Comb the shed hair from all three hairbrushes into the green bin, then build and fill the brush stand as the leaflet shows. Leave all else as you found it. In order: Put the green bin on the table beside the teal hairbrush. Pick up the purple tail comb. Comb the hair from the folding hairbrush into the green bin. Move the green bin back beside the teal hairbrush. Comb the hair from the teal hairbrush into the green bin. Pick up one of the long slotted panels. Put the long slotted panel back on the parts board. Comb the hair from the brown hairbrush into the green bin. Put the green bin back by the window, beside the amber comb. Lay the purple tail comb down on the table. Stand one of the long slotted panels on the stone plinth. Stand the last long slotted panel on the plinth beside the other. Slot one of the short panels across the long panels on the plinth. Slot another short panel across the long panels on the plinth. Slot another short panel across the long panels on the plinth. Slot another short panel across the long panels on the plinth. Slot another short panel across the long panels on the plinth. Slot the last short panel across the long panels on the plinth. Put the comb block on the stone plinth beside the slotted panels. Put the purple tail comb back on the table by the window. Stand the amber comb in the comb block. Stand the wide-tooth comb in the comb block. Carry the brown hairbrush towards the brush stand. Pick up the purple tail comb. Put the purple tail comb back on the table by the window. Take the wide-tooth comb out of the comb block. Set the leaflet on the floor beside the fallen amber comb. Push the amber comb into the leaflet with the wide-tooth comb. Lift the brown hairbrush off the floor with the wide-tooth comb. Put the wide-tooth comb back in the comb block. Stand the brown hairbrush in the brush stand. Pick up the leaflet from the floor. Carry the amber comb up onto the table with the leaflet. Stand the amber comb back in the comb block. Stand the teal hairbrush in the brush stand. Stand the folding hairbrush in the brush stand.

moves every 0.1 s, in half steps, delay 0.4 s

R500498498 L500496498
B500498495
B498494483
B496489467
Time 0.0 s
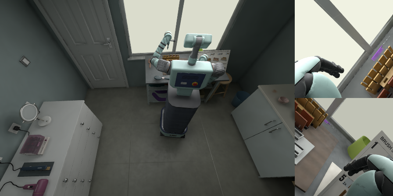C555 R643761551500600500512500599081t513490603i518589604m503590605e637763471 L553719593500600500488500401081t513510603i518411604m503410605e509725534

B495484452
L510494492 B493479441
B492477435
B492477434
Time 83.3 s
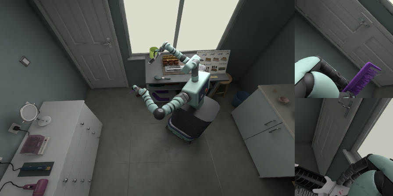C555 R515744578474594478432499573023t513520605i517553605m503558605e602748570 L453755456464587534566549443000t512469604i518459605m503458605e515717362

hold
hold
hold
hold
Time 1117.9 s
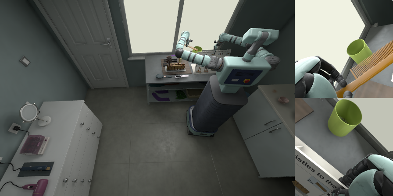C555 R700742588497588453505548588000t513532604i518542605m504544604e753687535 L612722593509599493451498413004t515473591i515451592m505462553e571684508

hold
hold
hold
hold
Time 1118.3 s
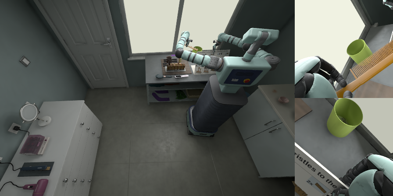C555 R700745593497587451505549587000t513532604i518542605m504544604e746689534 L612721593509599493451498413004t515473591i515451592m505462553e571684508

hold
hold
L503496497
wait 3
R503498495t500507498i500496499m500498499
Rt501500500i500501500m500499500
Rt500499500m500501500
Rt500499500i500502501m500502500
Rt500498500i500503501m500503500
Rt500498500i500504501m500504500
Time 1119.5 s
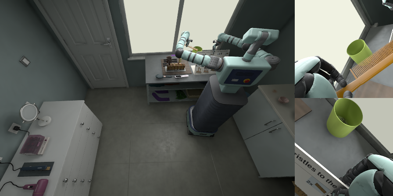C555 R700745593497587451505549587000t513531605i518542606m504544604e746689534 L613721593509599493451498413004t515473591i515451592m505462553e571684508

Rt500492499i500514500m500509500
Rt500487500i500520499m500514501
Rt500484500i500522498m500517501
Rt500483500i500518499m500517501
Rt500490500i500509500m500511500
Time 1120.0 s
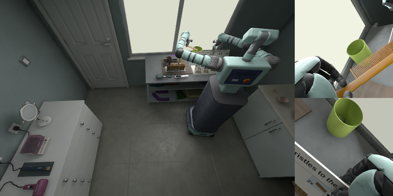C555 R700745593497587451505549587006t513528605i518545606m504548604e746689534 L613721593509599493451498413004t515473591i515451592m505462553e571684508

hold
hold
hold
hold
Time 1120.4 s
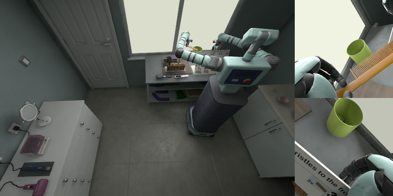C555 R700745593497587451505549587045t513511605i518569605m504568605e746689534 L613721593509599493451498413004t515473591i515451592m505462553e571684508

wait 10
R503494497
R503486497
R501476498
R502466499
R502458501
R508454498
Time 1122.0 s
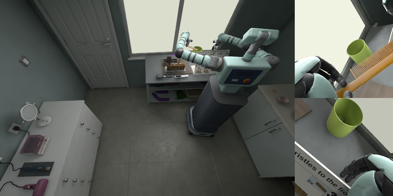C555 R700745593497587451505549587050t513508605i518571606m504571605e746689534 L613721593509599493451498413004t515473591i515451592m505462553e571684508

R514454490
R527452477
R543454462
R559458453500500500500
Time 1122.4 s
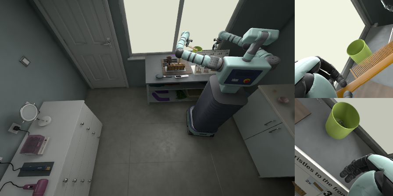C555 R700739594497587451505549587050t513508605i518571606m504571605e745686534 L613721593509599493451498413004t515473591i515451592m505462553e571684508

R569462446502498501500
R582466444510496505500e616480476
R593474447515496508500
R602480449519494509500
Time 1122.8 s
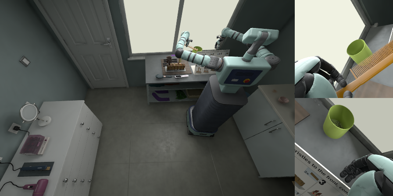C555 R705729590497588452505548588050t513508605i518571606m504571605e757681535 L612722593509599493451499413004t515473591i515451592m505462553e571684508

R604482448520494511500
R604482448522494510500
R604484450522492510500
R604484450522492510500
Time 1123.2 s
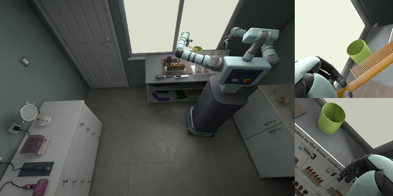C555 R722723579495591460502540591050t513508605i518571606m504571605e784677529 L613721593509599493451499413004t515473591i515451592m505462553e571684508

R602484451522494510500
R587486457519496507500
R564490469514496504500
R538494480507496504500
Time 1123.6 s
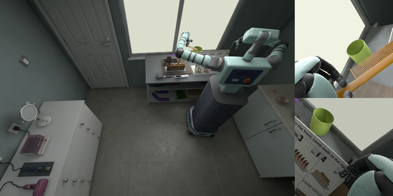C555 R745719569489597476494523597050t513508605i518571606m504571605e810679511 L613721593509599493451499413004t515473591i515451592m505462553e571684508

L499498498
R504498499
hold
hold
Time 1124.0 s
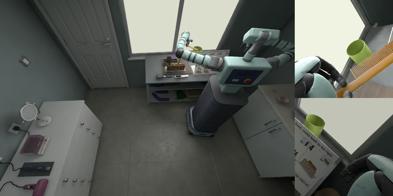C555 R763717561485598491490508599050t513508605i518571606m504571605e824678489 L613721593509599493451499413004t515473591i515451592m505462553e571684508

hold
hold
L501496498
R499498498 L504496499 B500501500
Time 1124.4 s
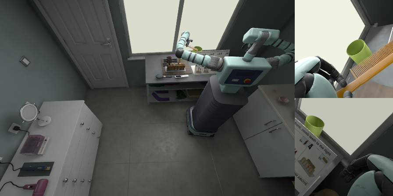C555 R765717560484598491489507599050t513508605i518571606m504571605e825678486 L613721593509599493451498413004t515473591i515451592m505462553e571684508

L506498498 B500502500
L506498498 B500503501
L508498498 B500503501
L510496499 B500504501
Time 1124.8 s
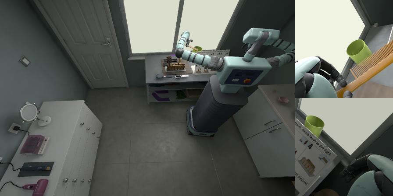C555 R765717560484598491489507599050t513508605i518571606m504571605e825677486 L613721593509599493451498413004t515473591i515451592m505462553e571684508

L512496499 B499505501
L514496498 B499506501
L516496497 B499506501
L516498499500502500500 B499507502
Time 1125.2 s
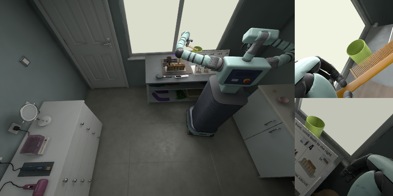C555 R763717560484598491489507599050t513508605i518571606m504571605e824678486 L613721593509599493451498413004t515473591i515451592m505462553e570685508

L518498499 B500508502
L519498501 B500508502
L521498502 B499509502
L525496499 B499510502
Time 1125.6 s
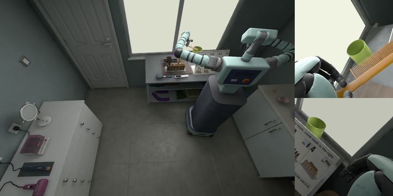C555 R761717560484598491488507599050t513508605i518571606m504571605e821678487 L613721593509599493451498413004t515473591i515451592m505462553e568685509

L524496497 B499510502
L525496499500502500500 B499511502
L527496501 B499512502
L529498500 B499512503
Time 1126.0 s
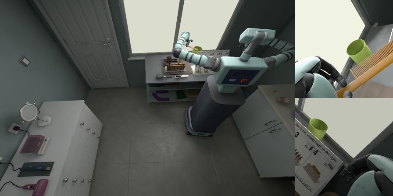C555 R756717561484598491488507599050t513508605i518571606m504571605e818678488 L613722593508599493451498413004t515473591i515451592m505462553e565686511

L531498500 B498512503
L533496499502502499500 B498513503
L533496499 B499514503
L533496499 B499514503
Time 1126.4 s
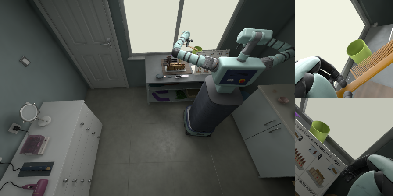C555 R751717561484598491487507599050t513508605i518571606m504571605e812678488 L613721593508599493451498413004t515473591i515451592m505462553e562686513

L533498501499502498500 B499514503
L535498501 B499515503
L537496500 B498515503
L537496501500502500500 B498515503
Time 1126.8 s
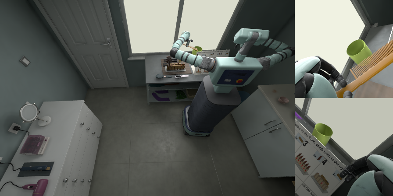C555 R744717562484598491486507599050t513508605i518571606m504571605e806678490 L613721593508599494451499413004t515473591i515451592m505462553e558687515

L539496498 B499516504
L539496500 B499516504
L538498503 B498516503
L540498502500502500500 B498517503
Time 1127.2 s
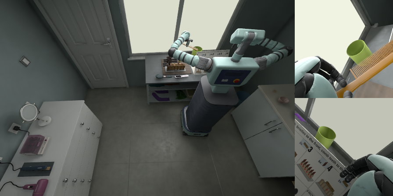C555 R737717563484598490485507599050t513508605i518571606m504571605e800678491 L613721593509599493451498413004t515473591i515451592m505462553e554688517

L541496500t500494497i501506497 B498517504
L539496501502502500500 B498517504
L539498501 B498517504
L541496500 B499517504
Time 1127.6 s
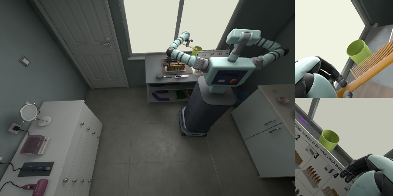C555 R728717563484598490484507598050t513508605i518571606m504571605e792678492 L613721593509599493451498413004t515473591i515451592m505462553e550689521

L541496501500502500500 B499517504
L541498501 B498517503
L541498501 B498517503
L541496499502502500500 B498518504
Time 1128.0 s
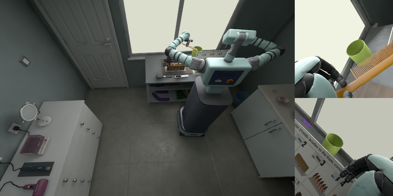C555 R720717564484598490483507598050t513508605i518571606m504571605e784678493 L613721593509599493451499413004t514473591i515451592m505462553e546690524

L541496499 B498518504
L539496502500502498500 B499517504
L539496502 B499516504
L541498501500502500500 B498516503
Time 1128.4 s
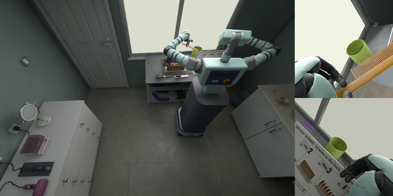C555 R711717564484598490482507598050t513508605i518571606m504571605e776678494 L614722593508599493451498413004t514473591i515451592m505462553e544690527

L541498502 B498517503
L539496500 B499517504
L535496499 B499516504
L535496501502502500500 B498515503
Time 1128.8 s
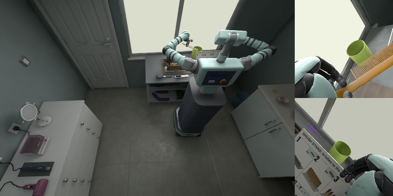C555 R702717564485598490481507598050t513508605i518571606m504571605e768678495 L613721593509599493451499413004t514473591i515451592m505462553e541691530

L537496501 B498515503
L536496499 B498515503
L535496499 B499515503
L535496499500502500500 B499514503
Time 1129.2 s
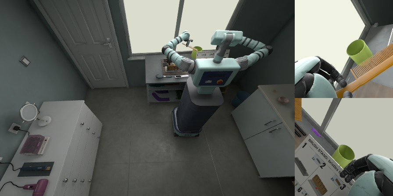C555 R693717565485598490480507598050t513508605i518571606m504571605e760677496 L613721593509599493451498413004t514473591i515451592m505462553e539691532

L531498502 B499514503
L531498500 B499513503
L528496499 B498512503
L528496499 B498512503
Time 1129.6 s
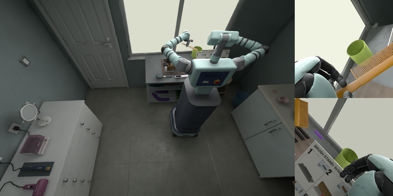C555 R686717564485598489479507597050t513508605i518571606m504571605e753677497 L614721593508599494451499413004t514473591i515451592m505462553e538690533

L528496497502502498500 B499512503
L524496500 B499511502
L523498502500502500500 B499511502
L522498500 B499510502
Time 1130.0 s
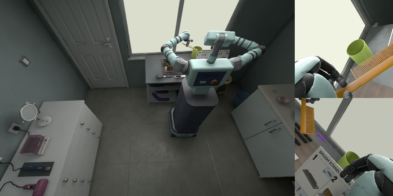C555 R679717565485598489478507597050t513508605i518571606m504571605e747677497 L613721593508599493451498413004t514473591i515451592m505462553e537690534

L520498499 B499509502
L520496499 B499508502
L520496497 B500508502
L516496497 B500507501
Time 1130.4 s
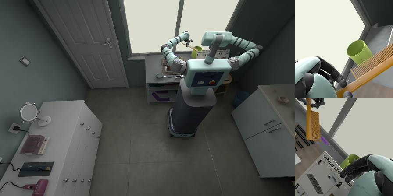C555 R673717565485598489477507597050t513508605i518571606m504571605e742678498 L613721593509599494451499413004t514473591i515451592m505462553e537690535

L512498500 B499507501
L512498500 B499506502
L510496496 B500505501
L508496497500502500500 B500504501
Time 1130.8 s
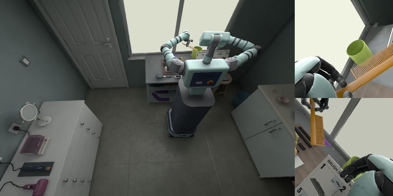C555 R669717564485598489477507597050t513508605i518571606m504571605e738677498 L613721593508599493451498413004t514473591i515451592m505462553e537690535

L508496499 B499504501
L506496499
L502496498 B500502500
L502496498
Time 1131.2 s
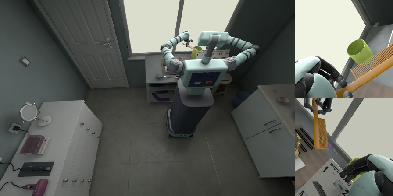C555 R665717564485598489476507597050t513508605i518571606m504571605e735677499 L613721593509599494451499413004t514473591i515451592m505462553e536689535

hold
hold
hold
hold
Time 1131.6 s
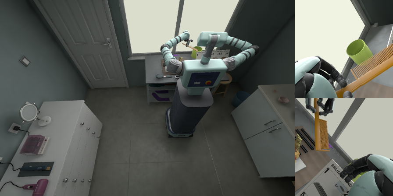C555 R664717564485598489476507597050t513508605i518571606m504571605e733677499 L613721593508599493451498413004t514473591i515451592m505462553e536689535

hold
E501500
E511503
E529508
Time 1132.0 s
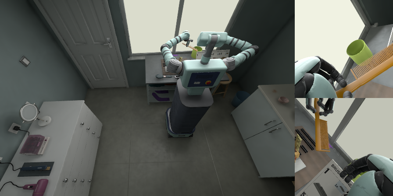C555 R664717564485598489476507597050t513508605i518571606m504571605e733677499 L613721593508599493451498413004t514473591i515451592m505462553e536689535

E542512
E538511
hold
hold
hold
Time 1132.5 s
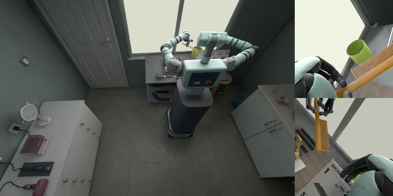C555 R664717564485598489476507597050t513508605i518571606m504571605e733677499 L613721593508599493451498413004t514473591i515451592m505462553e536689535

hold
hold
hold
Rt500501500
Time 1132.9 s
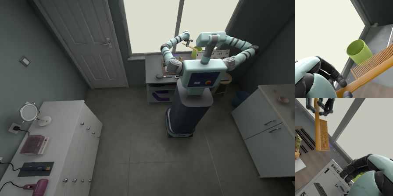C555 R664717564485598489476507597050t513508605i518571606m504571605e733677499 L613721593508599493451498413004t514473591i515451592m505462553e536689535

R498498500504498504500t500505500i500494500m500494500 L504492494
R500498504510496510500i500490500m500490500 L512488490
R504498510516494518500t500505500i500496500m500495500 L524484486500500498500
R506498514522490526500t500504500i500495500m500495500 L536482483500502496500
R508498512530488530500t499504500 L536486485
R506496508536488531500t499504500 L532488489
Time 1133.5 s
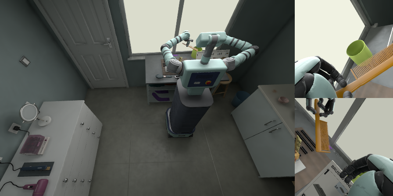C555 R664717565483598491475505597045t513510605i518568606m504568605e734678498 L614721592508599493451498413004t514473591i515451592m505462553e537689535

R502494500542486527500t500502500i500497500 L520490490498500498500
R500490492546488523500t500506499i500495499m500497500 L506494494
R498490484546488521500t500502500i500500499m499500500
R494490480546488519500i500502500
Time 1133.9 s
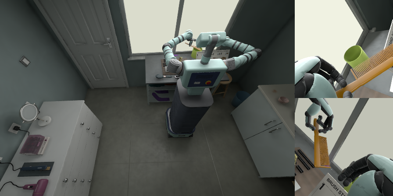C555 R665717569464593507469481593034t513515605i518561606m504561605e737681490 L622718590510599493450499413004t514473591i515451592m505462553e541688536

R494488480548490519500t500499500m500501500
R496490480548490519500
R496492480548488519500
R496490482548488519500
